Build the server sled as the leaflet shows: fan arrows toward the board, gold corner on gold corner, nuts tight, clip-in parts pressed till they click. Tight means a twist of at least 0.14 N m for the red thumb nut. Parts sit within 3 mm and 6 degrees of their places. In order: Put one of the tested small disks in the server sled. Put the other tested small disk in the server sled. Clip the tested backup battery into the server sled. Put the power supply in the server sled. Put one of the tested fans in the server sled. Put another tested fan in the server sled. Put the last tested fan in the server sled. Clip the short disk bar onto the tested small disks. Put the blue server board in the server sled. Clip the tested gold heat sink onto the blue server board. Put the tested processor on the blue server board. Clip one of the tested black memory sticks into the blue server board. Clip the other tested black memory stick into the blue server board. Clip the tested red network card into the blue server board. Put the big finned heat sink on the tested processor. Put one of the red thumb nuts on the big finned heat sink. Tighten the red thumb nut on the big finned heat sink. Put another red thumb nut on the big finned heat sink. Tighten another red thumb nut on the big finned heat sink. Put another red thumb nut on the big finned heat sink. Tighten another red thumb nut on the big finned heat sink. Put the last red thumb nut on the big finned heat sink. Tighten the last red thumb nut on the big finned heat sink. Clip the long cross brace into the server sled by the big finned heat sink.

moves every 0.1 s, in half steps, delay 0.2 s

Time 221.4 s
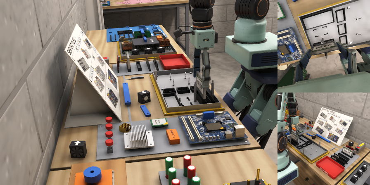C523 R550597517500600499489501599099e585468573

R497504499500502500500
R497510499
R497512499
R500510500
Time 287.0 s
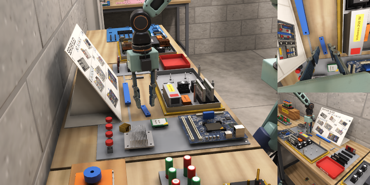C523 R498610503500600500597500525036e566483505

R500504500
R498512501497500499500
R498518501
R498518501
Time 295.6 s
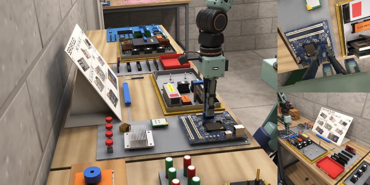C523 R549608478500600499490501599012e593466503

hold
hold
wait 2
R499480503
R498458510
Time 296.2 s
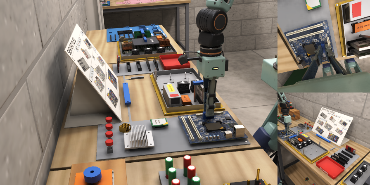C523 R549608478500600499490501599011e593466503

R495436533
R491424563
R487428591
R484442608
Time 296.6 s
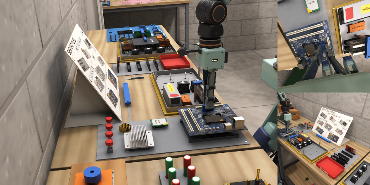C523 R549602480500600500489500599011e601463505

R483456616
R484464623
R483472625
R482478628
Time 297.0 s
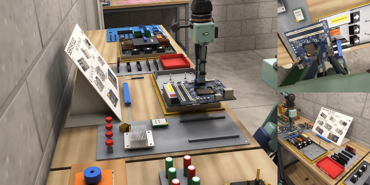C523 R545587503500600499489501599011e612461507

R482484628
R482488628
R482492628
R482498628
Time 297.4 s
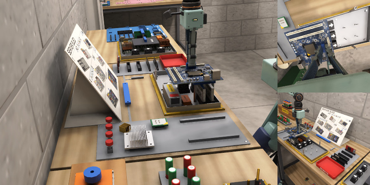C523 R541582531500600499489501599011e610461512

R482504628
R483510625
R483522621e461530570
R484534608e463534569
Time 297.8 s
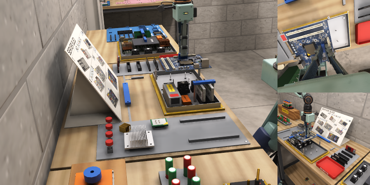C523 R537582558500600499489501599011e602465523

R490544572e470532550
R495546533e479524531
R497530508
hold
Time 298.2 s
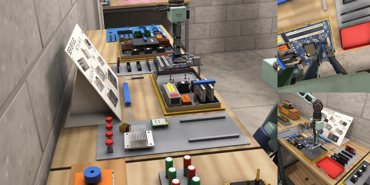C523 R534589581500600499490501599011e594472536

hold
hold
hold
R499502498
R499508498498500501500
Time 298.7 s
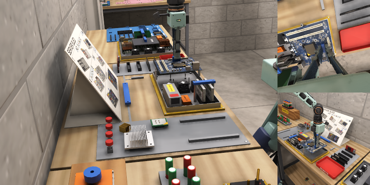C523 R534593582500600500490500599011e592473538

R501520497
R501526497
R500528500
R500526500
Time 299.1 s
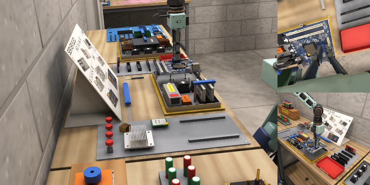C523 R534595582499600499490500599011e592474539

R500518500498500501500
R499510498
R500504500
hold
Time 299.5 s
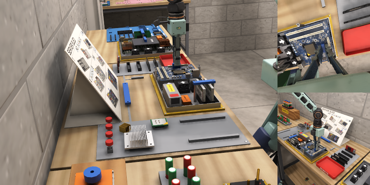C523 R534601582499600499490501599011e590476541

hold
hold
R500500500
R500502500
R502506499499502498500
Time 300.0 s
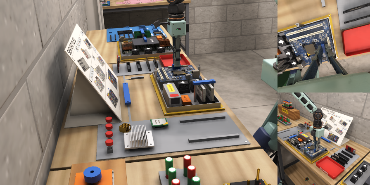C523 R534601582499600499490501599011e589476541

R502508499
R499510498
R500510500
R500510500498500501500
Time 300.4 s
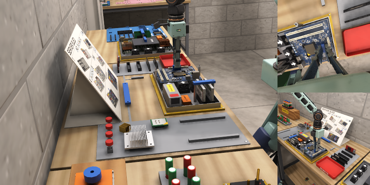C523 R534603582500600499491501600011e588477542

R500510500
R501510497
R499508498
R500508500
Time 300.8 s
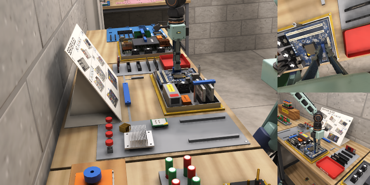C523 R534605582499600499491501600011e587478543

R500510500
R500510500
R500510500
R500506500
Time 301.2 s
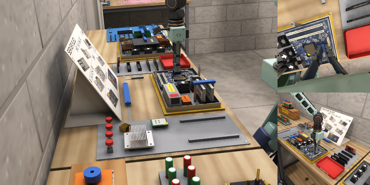C523 R534608582500600499490501600011e587479543

hold
hold
R500498500
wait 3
R500500500500500500511
hold
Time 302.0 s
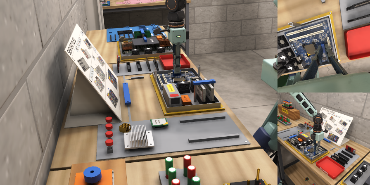C523 R534609582499600499491501600011e586479544

hold
hold
R500496500
R499478498
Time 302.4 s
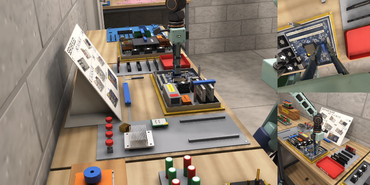C523 R534609582499600499491501600023e586479544

R496456491500506500500
R484442463500522500500
R468442431500540500522
R456456406501552497500
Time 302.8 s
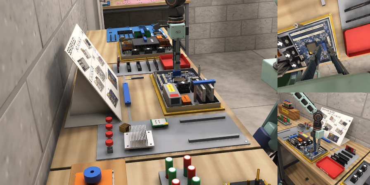C523 R533602580499600499495501600023e588477542

R448474392499558498500
R445488384500564500500
R447496384500568500500
R444500383500574500500
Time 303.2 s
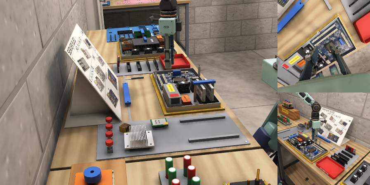C523 R523594559499600499533501594045e587472529

R446504386500576500500
R446506386498576501500
R444504383498578501500
R445502384500576500500
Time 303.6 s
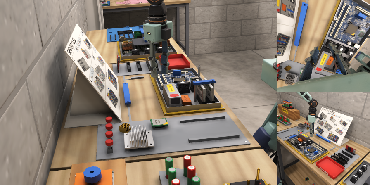C523 R511594534500600500578500563045e581473516

R445498384500576500500
R444498383498576501500
R445502384498572501500
R446508386500568500500
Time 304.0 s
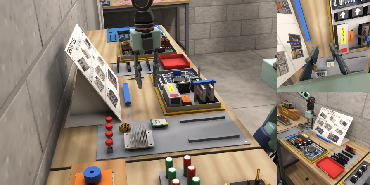C523 R499594508500600500599500510045e574477502

R446516386501564502500
R450530391501558502500
R457540407499550503500
R471548439498536501500
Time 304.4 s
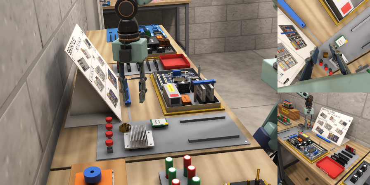C523 R489596486501600500594499467045e567485488

R485544470498522501500
R493526490499512503500
R497508499
hold
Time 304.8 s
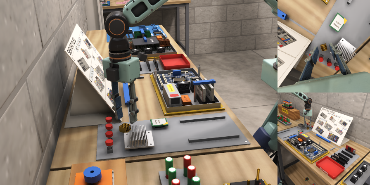C523 R483606471501600500581499441045e560495479

hold
R500510500500498500500
R500518500
R500522500500498500500
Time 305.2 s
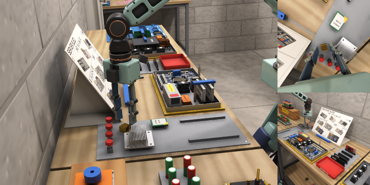C523 R482607471500600500580500440045e560495478

R501520502
R501516502
R500512500
hold
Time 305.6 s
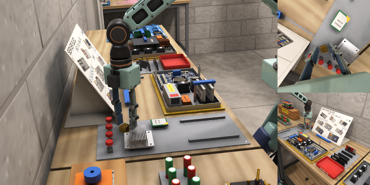C523 R483611471500600500581500441045e559497478

R500502500
R500500500500500500473
hold
hold
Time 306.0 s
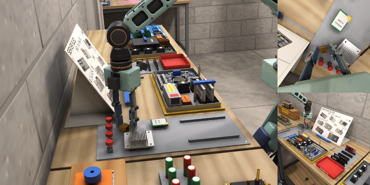C523 R483613471500600500581500441045e558498478

hold
hold
hold
hold
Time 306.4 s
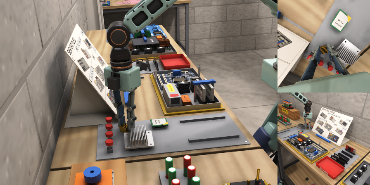C523 R483613471500600500581500441025e558498478

R500500500500500500490
hold
hold
hold
hold
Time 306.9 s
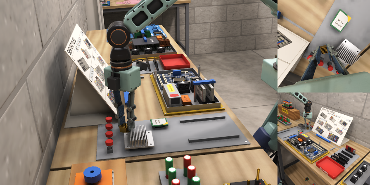C523 R483613471500600500581500441025e558498478

R502482504500496500500
R507462510500490500500
R522448534500476500500
R539446559500462500500e534440548
R556454583499450498500
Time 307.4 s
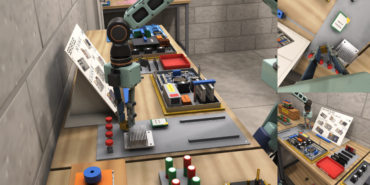C523 R483610471500600500582500443025e560495479

R566466596499442498500
R568478599499436498500
R568484601501432497500
R567488602502430499500
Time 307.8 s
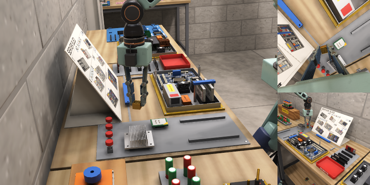C523 R494599488499600499597501476025e569482491

R567490604502426499500
R568492601501426497500
R569494603501424497500
R569496603499424498500
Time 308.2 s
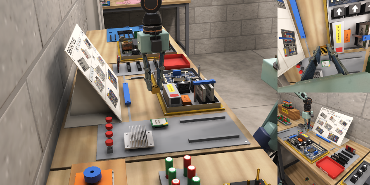C523 R509596511499600500596501529025e579473504

R569500603500424500500
R569502603502426499500
R569504603502428499500
R570508600502430499500
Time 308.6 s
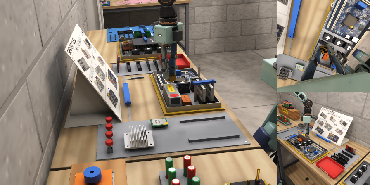C523 R524595534499600499565501576025e589468515

R569514598502436499500
R567524593502442499500
R562536582501450497500
R539542555502464499500
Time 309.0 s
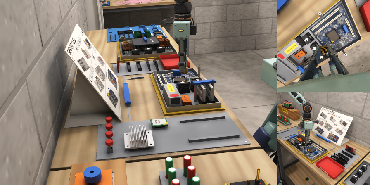C523 R539597556499600500520501598025e595467524

R521542528502476499500
R507528510502488499500
hold
hold
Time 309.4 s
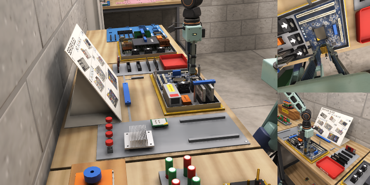C523 R548604568499600499493501600025e595470533

hold
R499506498
R499512498
R499512498
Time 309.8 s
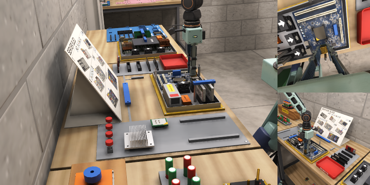C523 R548607569500600500490500599025e594470533

R500508500
R500504500
R500502500
hold
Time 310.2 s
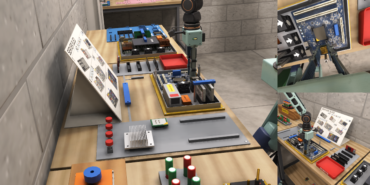C523 R548609569500600500490500599025e593471534

hold
R500506500
R500512500
R500518500
R500522500
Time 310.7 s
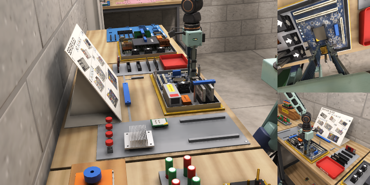C523 R548609569500600500490500599025e592471535

R500524500
hold
hold
R500510500
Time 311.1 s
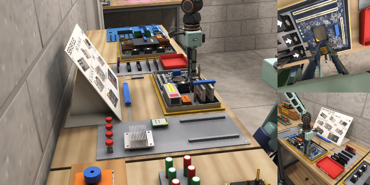C523 R548610569500600500490500599025e592472535

R500502500500500500511
R500500500
hold
hold
R500496500
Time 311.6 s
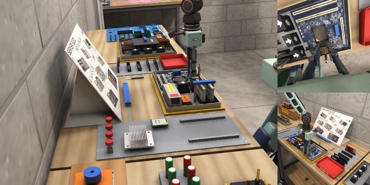C523 R548610569500600500490500599033e592472535

R500478500
R498458496
R489444474
R476440445500500500526
